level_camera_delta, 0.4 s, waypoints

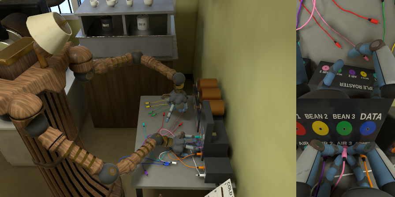R 268 1289 1014, 95 31 -5, -26 67 -70, 17, tips 0 -22 174, 18 0 174, 0 15 174, -18 -1 174. L 158 1204 1299, -1 100 0, -82 0 57, 22, tips 0 21 163, 146 0 157, 0 -21 162, -146 0 158. Base. Camera 1328, -3 64 77, 100 5 0

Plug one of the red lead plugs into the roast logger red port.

R494500501500500500583t500458506i539499506m500543505r453501504 L563538497500500499501t500500500i500500500m500500500r501500501 B500500500
